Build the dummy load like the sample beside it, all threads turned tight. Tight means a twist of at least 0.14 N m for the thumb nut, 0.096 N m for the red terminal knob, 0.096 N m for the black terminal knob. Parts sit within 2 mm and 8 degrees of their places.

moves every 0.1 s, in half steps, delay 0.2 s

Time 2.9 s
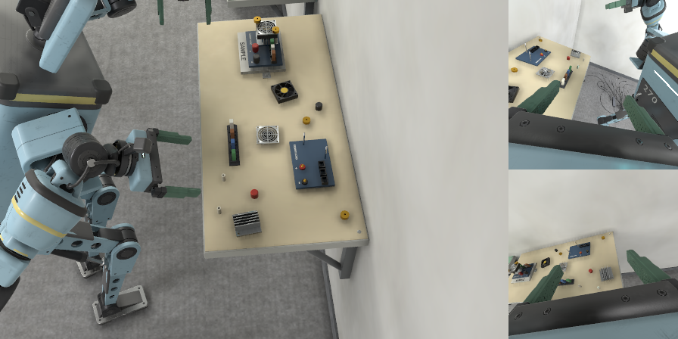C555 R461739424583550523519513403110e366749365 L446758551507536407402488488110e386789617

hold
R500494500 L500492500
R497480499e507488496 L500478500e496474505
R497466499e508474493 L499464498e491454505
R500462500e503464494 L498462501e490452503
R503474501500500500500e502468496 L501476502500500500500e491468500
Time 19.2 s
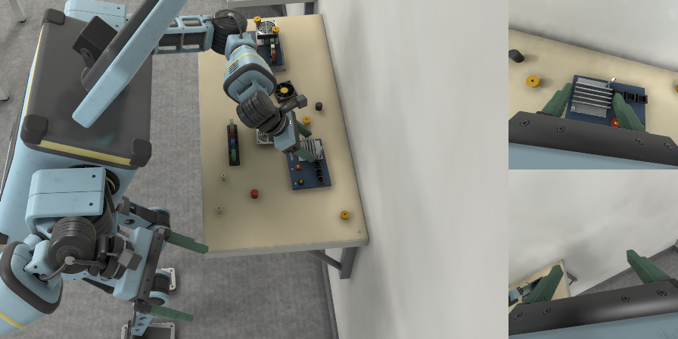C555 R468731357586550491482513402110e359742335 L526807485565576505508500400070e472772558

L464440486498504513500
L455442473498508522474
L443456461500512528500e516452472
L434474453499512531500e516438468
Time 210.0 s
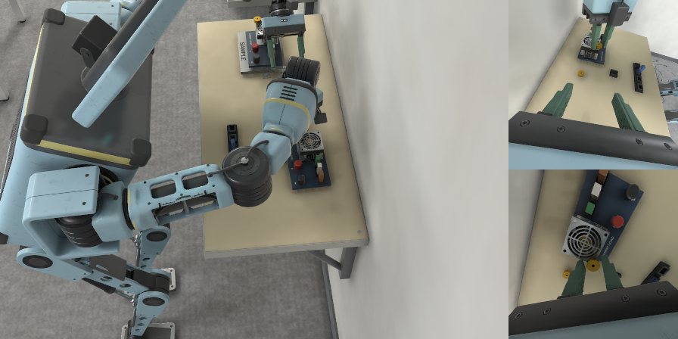C555 R519800492501600500434500425029e487746422 L513787540511558419401500487068e433755604

R500500500500390500500
R500500500500390500500
R500500500498390501500
R500500500498390501500
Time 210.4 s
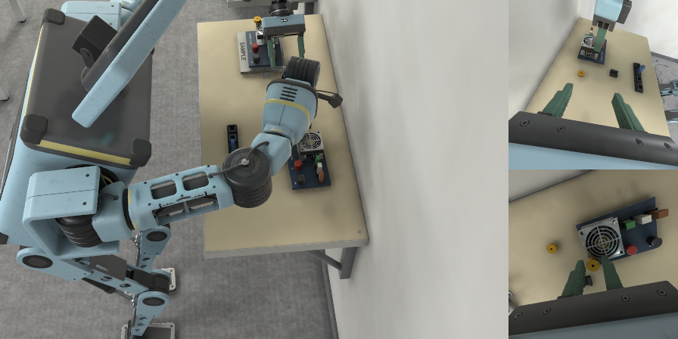C555 R519800492500600500512500401029e487746421 L513787540511558419401500487068e433755604

R501500502500390500500
R500500500500390500500
R500500500500390500500
R500500500500390500500
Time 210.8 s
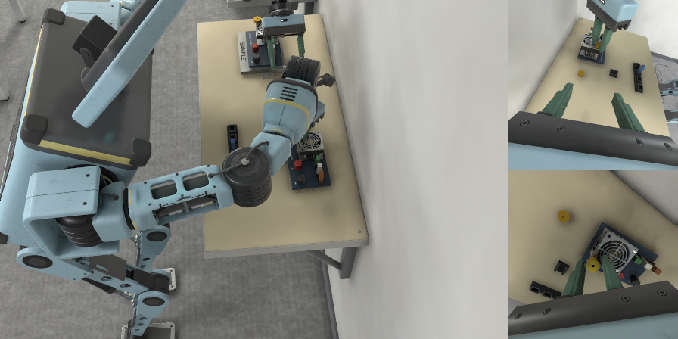C555 R519800493501600500582499442029e487747422 L513787540511558419401500487068e433755604

R500500500500390500500
R500500500500390500500
R500500500498390501500
R500500500498390501500
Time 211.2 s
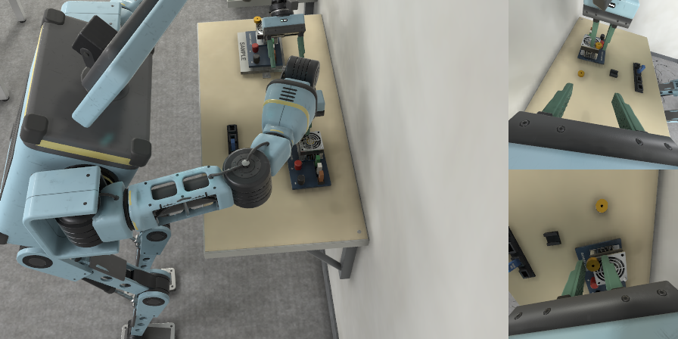C555 R519800492501600500598499522029e487747422 L513787540511558419401500487068e433755604

R500500500500390500500
R500500500500390500500
R500500500498390501500
R500500500498398501500
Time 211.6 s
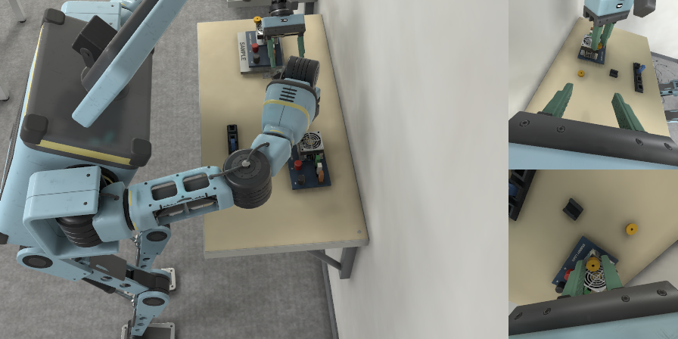C555 R519800492501600500549499587029e487748422 L513787540511558419401500487068e433755604

R500500500500436500500
R500500500500478500500
hold
R500500500500500500471
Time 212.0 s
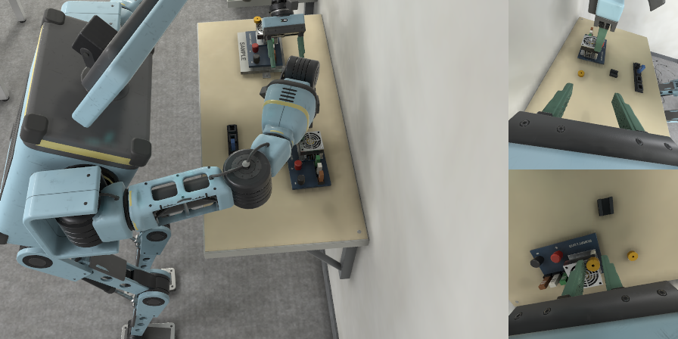C555 R519800492501600500491500600029e487748422 L513787540511558419401500487068e433755604

hold
hold
hold
R500500500500508500500
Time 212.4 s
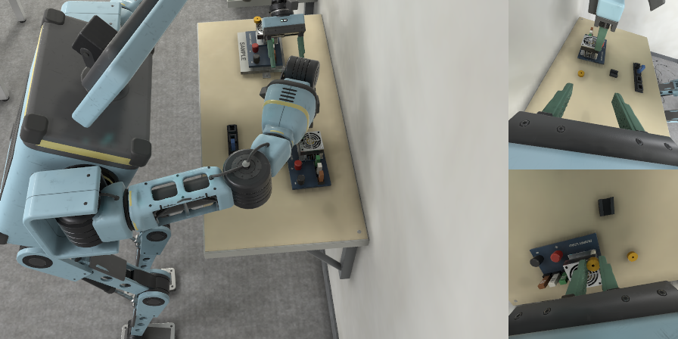C555 R519800492501600500491500600021e487748422 L513787540511558419401500487068e433755604

R500500500500546500500
R500500500500588500500
R500500500500606500500
R500500500502610499500
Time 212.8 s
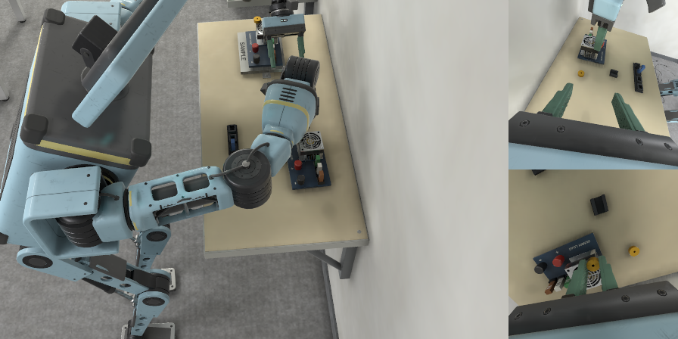C555 R519800492501600500515500599020e487748422 L513787540511558419401500487068e433755604

R500500500502610499500
R500500500500610500500
R500500500500610500500
R500500500502610499500
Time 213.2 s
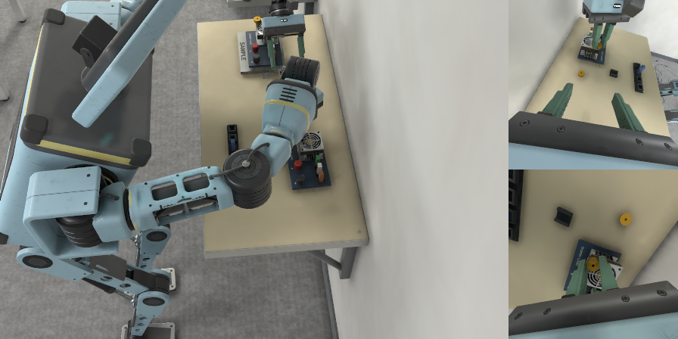C555 R519800492501600500583500555020e487748422 L513787540511558419401500487068e433755604

R500500500502610499500
R500500500500610500500e499492498
R500500500500612500500
R500500500500612500500
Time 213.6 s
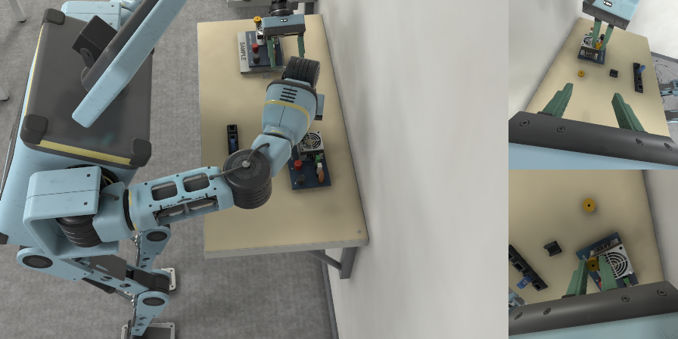C555 R519800492501600500597499475020e487748422 L513787540511558419401500487068e433755604

R500500500500610500500
R500500500499610498500
R500500500499610498500
R500500500500610500500
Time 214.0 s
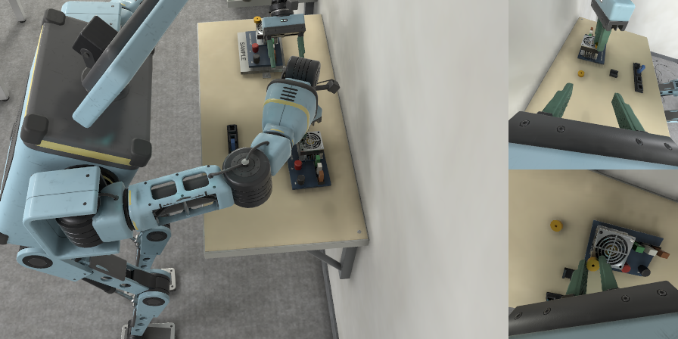C555 R519800492500600500546500411020e487747422 L513787540511558419401500487068e433755604

R500500500500610500500
R500500500500610500500
R500500500502610499500
R500500500502610499500
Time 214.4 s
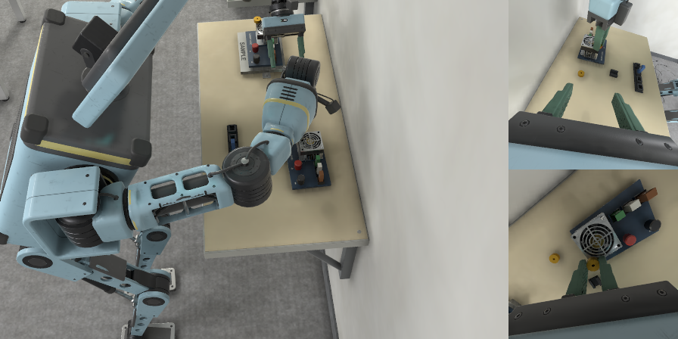C555 R519800492500600500465500406020e487746422 L513787540511558419401500487068e433755604

R500500500500610500500
R500500500500602500500
R500500500500564500500
hold
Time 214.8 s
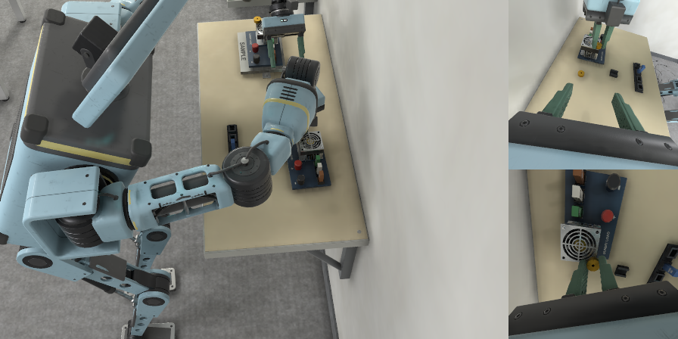C555 R519800493501600500404501471020e487746422 L513787540511558419401500487068e433755604

R500500500500504500500
hold
hold
R500500500500500500510
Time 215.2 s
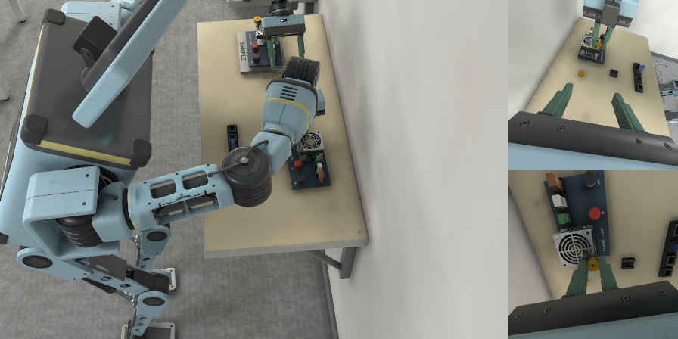C555 R519800493501600500402501481020e487746422 L513787540511558419401500487068e433755604

R500500500500500500508
hold
hold
R500500500500492500500
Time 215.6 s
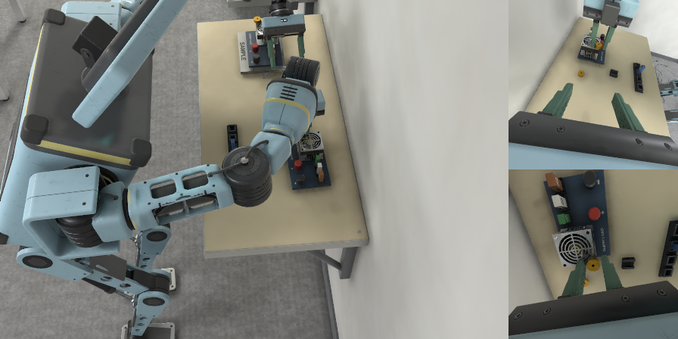C555 R519800493501600500402501481028e487746422 L513787540511558419401500487068e433755604

R500500500500452500500
R500500500500412500500
R500500500500394500500
R500500500500390500500
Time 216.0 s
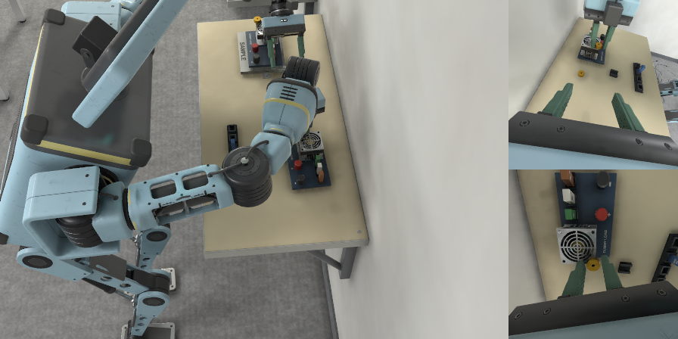C555 R519800493501600500409501458028e487746422 L513787540511558419401500487068e433755604

R500500500498390501500
R500500500498390501500
R500500500500390500500
R502500499500390500500
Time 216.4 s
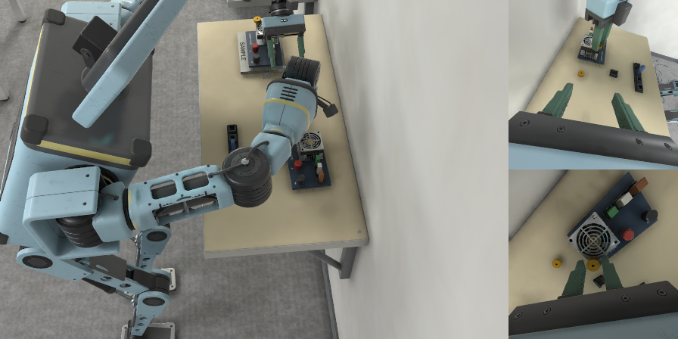C555 R519800493500600500470500405028e487746422 L513787540511558419401500487068e433755604

R502500499500390500500
R500500500500390500500
R500500500500390500500
R500500500500390500500
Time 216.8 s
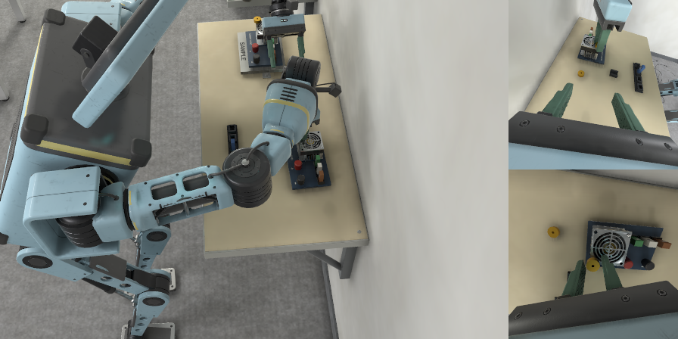C555 R519800492501600500551499414028e487747422 L513787540511558419401500487068e433755604

R500500500498390501500
R500500500498390501500
R498500501500390500500
R500500500500390500500
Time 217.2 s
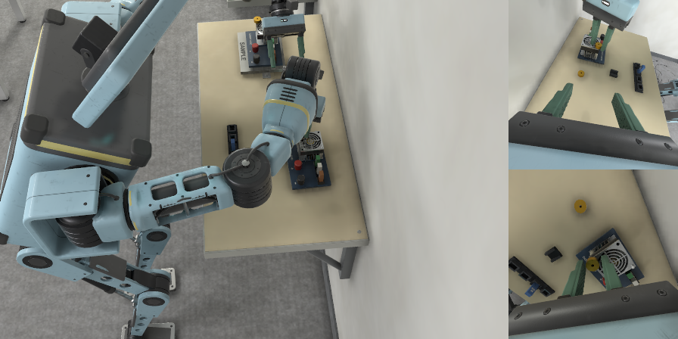C555 R519800492501600499598499480028e487747422 L513787540511558419401500487068e433755604

R500500500500390500500
R500500500498390501500
R500500500498390501500
R500500500498390501500
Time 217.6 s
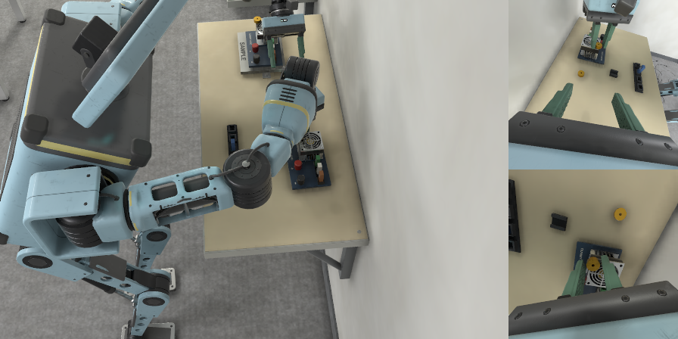C555 R519800492501600500580499560028e488748422 L513787540511558419401500487068e433755604

R500502500500390500500
R500500500501398502500
R500500500498436501500
R500500500500478500500
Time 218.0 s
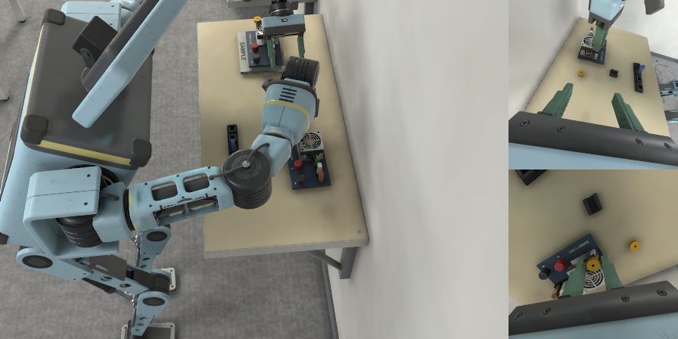C555 R519800492501600500510500599028e488748422 L513787540511558419401500487068e433755604

hold
R500500500500500500472
hold
hold
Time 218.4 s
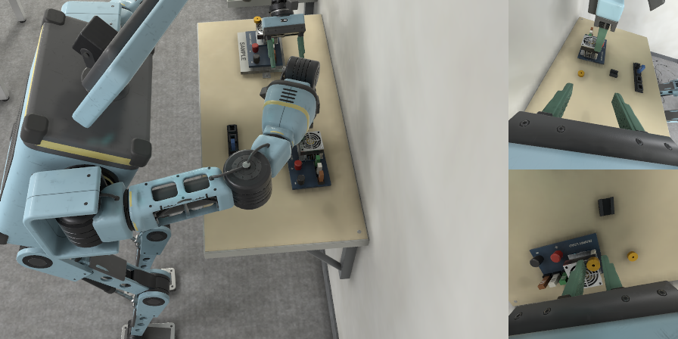C555 R519800492501600500491500600028e488748422 L513787540511558419401500487068e433755604

hold
R500500500500508500500
R500500500500546500500
R500500500500588500500
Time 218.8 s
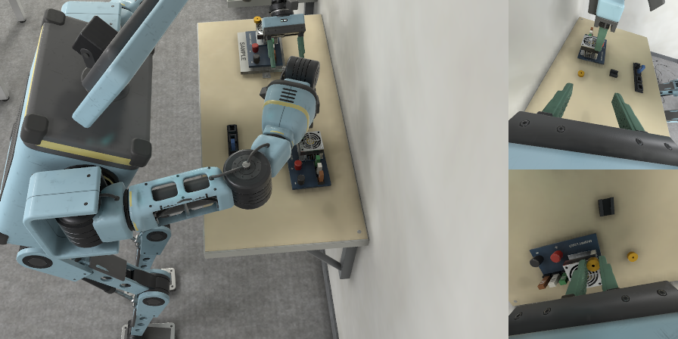C555 R519800492501600500492500600021e488748422 L513787540511558419401500487068e433755604

R500500500500608500500
R500500500500610500500
R500500500500610500500
R500500500502610499500
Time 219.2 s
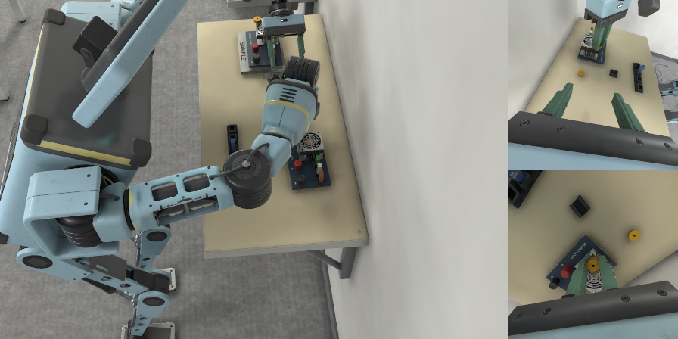C555 R519800492501600500554500584021e487748422 L513787540511558419401500487068e433755604

R500500500501610497500e501490502
R500500500499610498500
R500500500500610500500
R500500500502610499500
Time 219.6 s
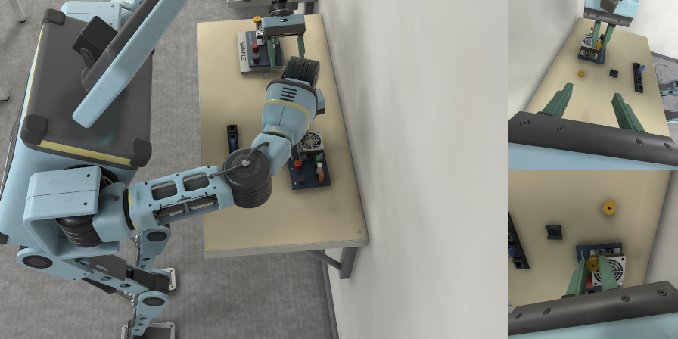C555 R519800492501600499599499516021e487747422 L513787540511558419401500487068e433755604

R500500500502610499500
R500500500500610500500
R500500500500610500500
R500500500500610500500
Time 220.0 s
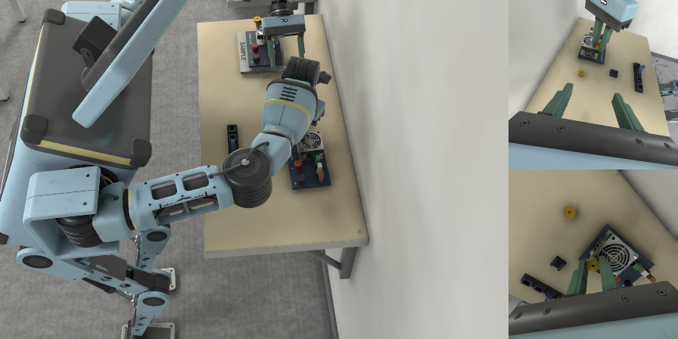C555 R519800492500600500571500430021e487747422 L513787540511558419401500487068e433755604

R500500500500610500500
R500500500500610500500
R500500500499610498500
R500500500499610498500
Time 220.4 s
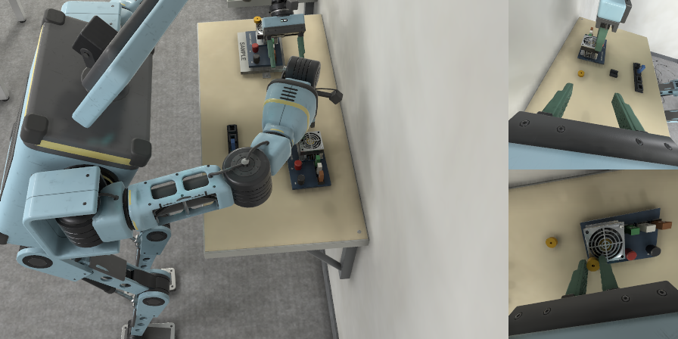C555 R519800492500600500506500400021e487747422 L513787540511558419401500487068e433755604

R500500500502610499500
R500500500502612499500
R500500500500610500500
R500500500500602500500
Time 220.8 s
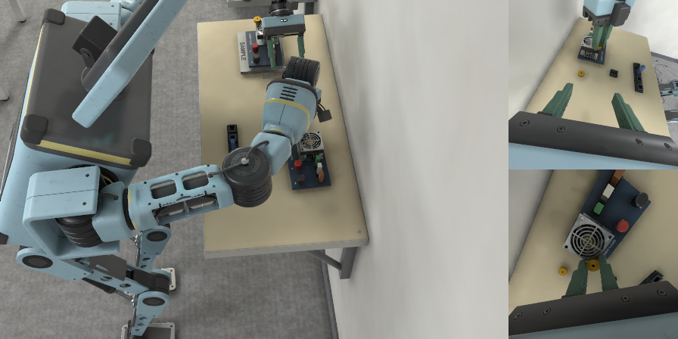C555 R519800492501600500423500437021e487746422 L513787540511558419401500487068e433755604

R500500500500564500500
R500500500500522500500
R500500500500504500500
hold
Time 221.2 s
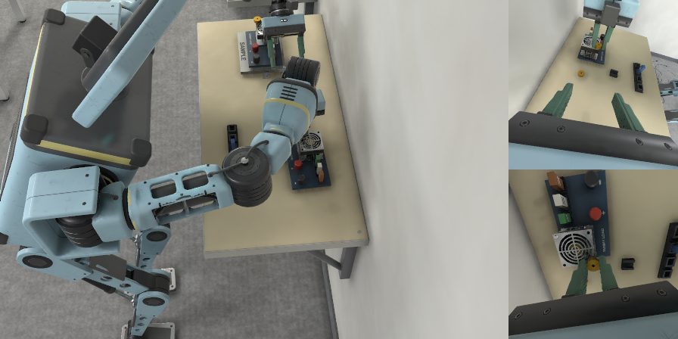C555 R519800492500600500402500480021e487746422 L513787540511558419401500487068e433755604

hold
R500500500500500500510
R500500500500500500508
hold
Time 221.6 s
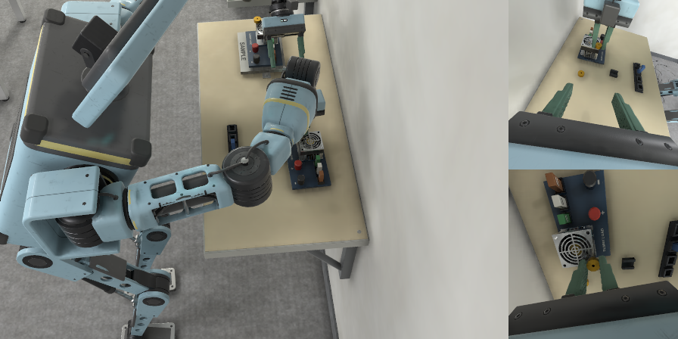C555 R519800492500600500402500481021e487746422 L513787540511558419401500487068e433755604

hold
R500500500500492500500
R500500500500456500500
R500500500500418500500
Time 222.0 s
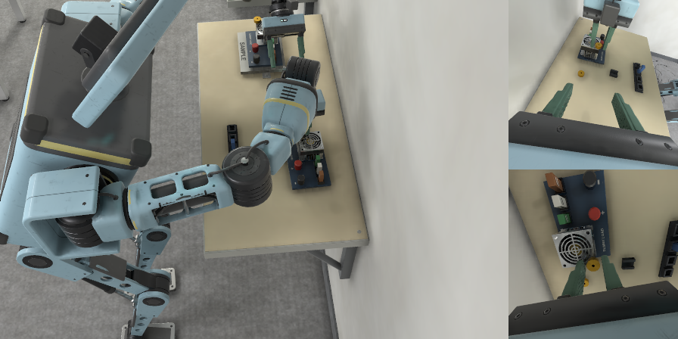C555 R519800492500600500402500480029e487746422 L513787540511558419401500487068e433755604

R500500500500400500500
R500500500500396500500
R500500500500396500500
R500500500500398500500
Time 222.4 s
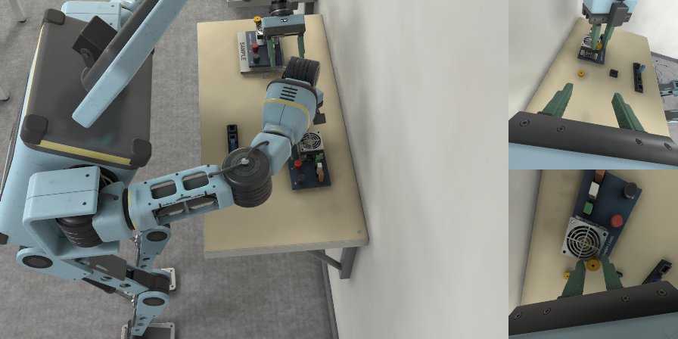C555 R519800492501600500431500428029e487746422 L513787540511558419401500487068e433755604

R500500500500398500500
R502500499498396501500
R502500499498396501500
R500500500500398500500
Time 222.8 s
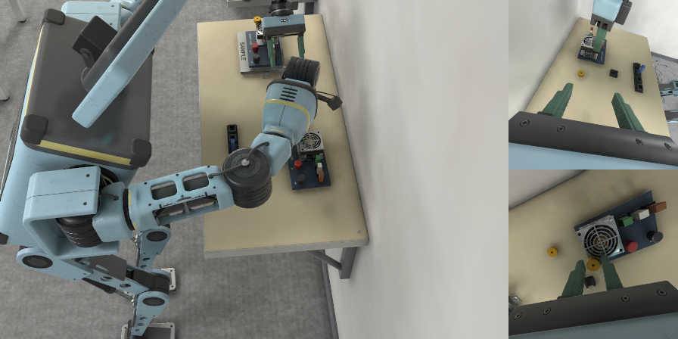C555 R519800492500600500502500400029e487747422 L513787540511558419401500487068e433755604

R498500501500398500500
R500500500500396500500
R500500500500396500500
R500500500500398500500
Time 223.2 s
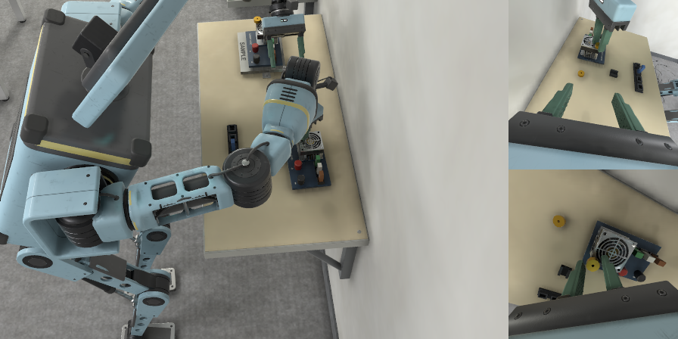C555 R519800492501600500572499431029e487747422 L513787540511558419401500487068e433755604

R500500500498398501500
R500500500498396501500
R500500500500396500500
R500500500500398500500
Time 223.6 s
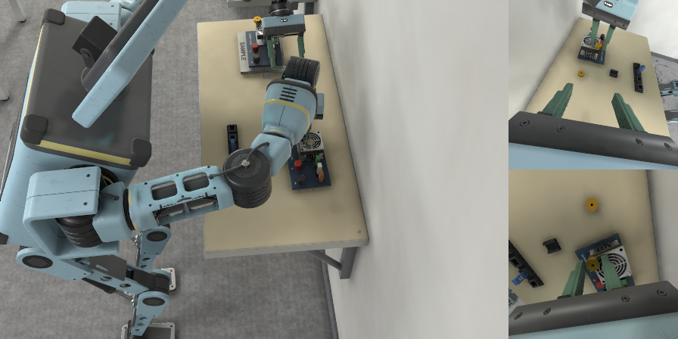C555 R519800492501600499600499502029e487747422 L513787540511558419401500487068e433755604

R500500500500398500500
R500500500498396501500
R500500500498396501500
R501500502498404501500
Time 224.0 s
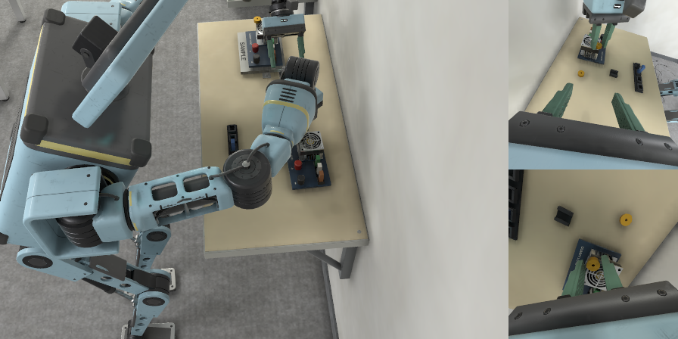C555 R519800492501600500569499572029e488748421 L513787540511558419401500487068e433755604

R500502500500440500500
hold
R500500500
R500498500500500500471
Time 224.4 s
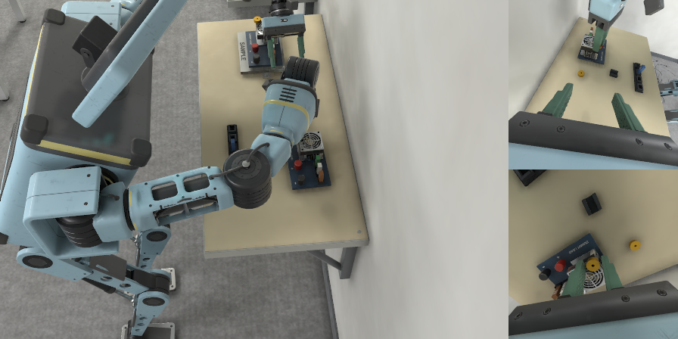C555 R519800492501600500520500598029e488748422 L513787540511558419401500487068e433755604

hold
R500500500
hold
R500500500500508500500
R500500500500546500500
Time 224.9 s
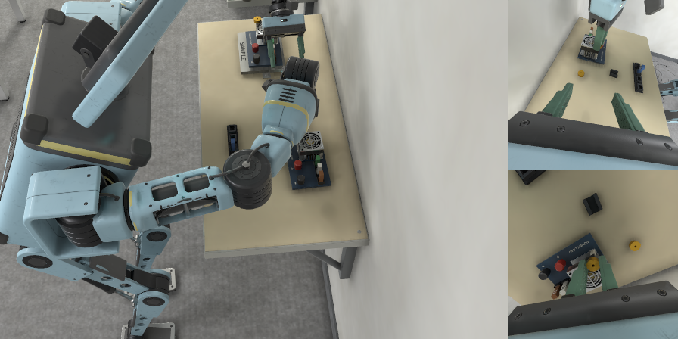C555 R519800492501600500520500598021e488748422 L513787540511558419401500487068e433755604

R500500500500586500500
R500500500500604500500
R500500500502608499500
R500500500502608499500
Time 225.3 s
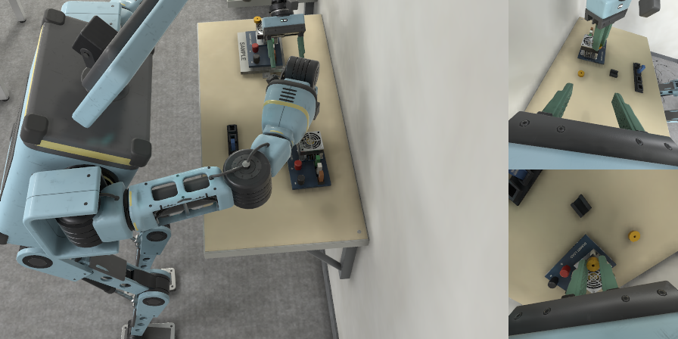C555 R519800492501600499560500580021e487748422 L513787540511558419401500487068e433755604

R500500500502608499500
R500500500500610500500e499494498
R500500500500610500500
R501500502500608500500
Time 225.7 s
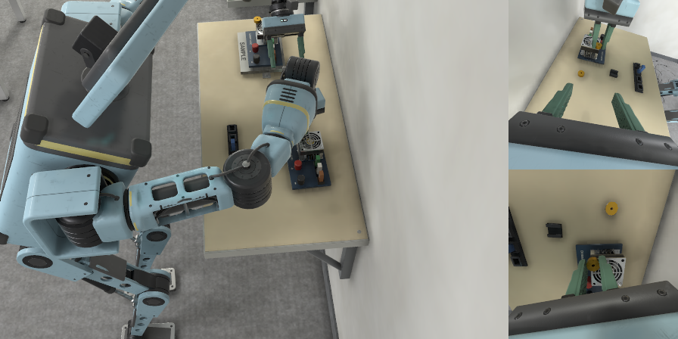C555 R519800492501600500598499521021e487748422 L513787540511558419401500487068e433755604

R501500502502608499500
R502500499501608497500
R499500498499608498500
R500500500500608500500
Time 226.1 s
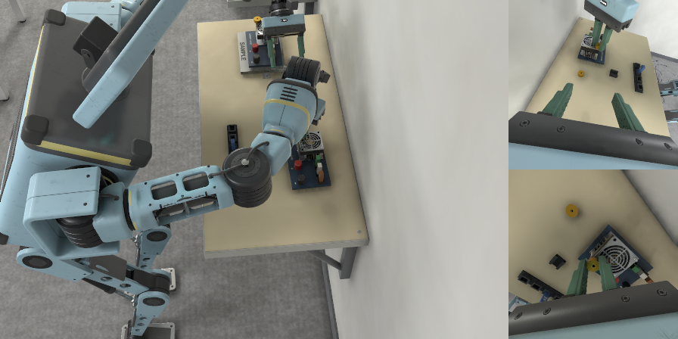C555 R519800493500600500582500442020e487747422 L513787540511558419401500487068e433756604

R500500500500608500500
R500500500500608500500
R500500500500608500500
R500500500500608500500
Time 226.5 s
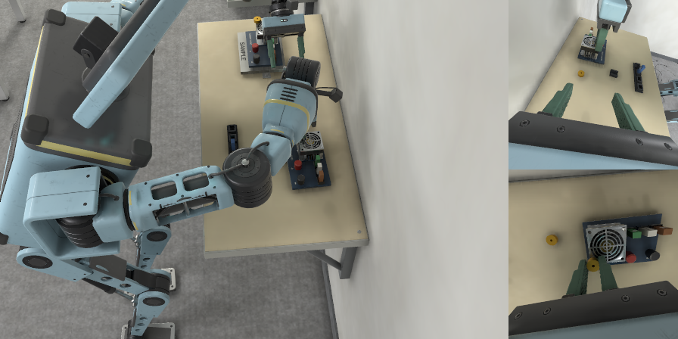C555 R519800493500600500513500401020e487747422 L513787540511558419401500487068e433756604

R500500500500608500500
R500500500499608498500
R500500500499608498500
R501500502502608499500
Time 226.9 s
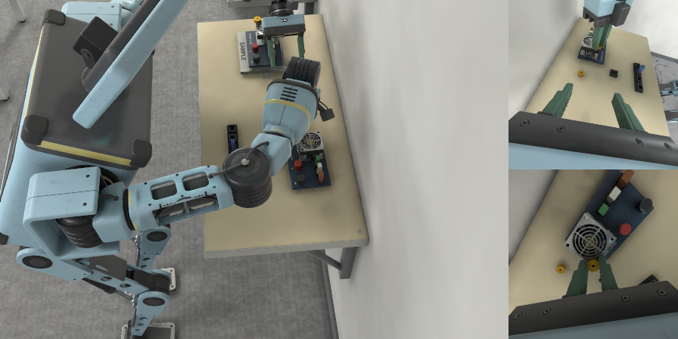C555 R519800492500600500436500423020e487747422 L513787540511558419401500487068e433756604

R501500502502602499500
R501500502502564499500
hold
hold
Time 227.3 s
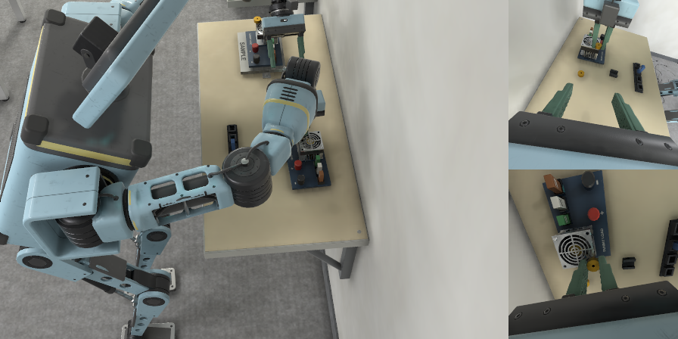C555 R519800492500600500400500498020e487746422 L513787540511558419401500487068e433756604

hold
R501500502500500500510
R501500502500500500509
hold
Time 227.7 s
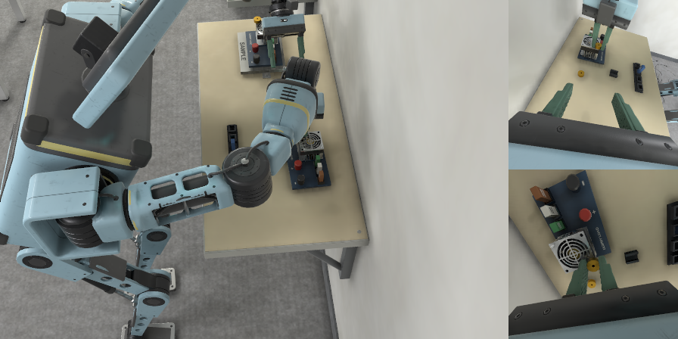C555 R519800492500600500400500502020e487746422 L513787540511558419401500487068e433756604

hold
R500500500500476500500
R500500500500434500500
R500500500500406500500
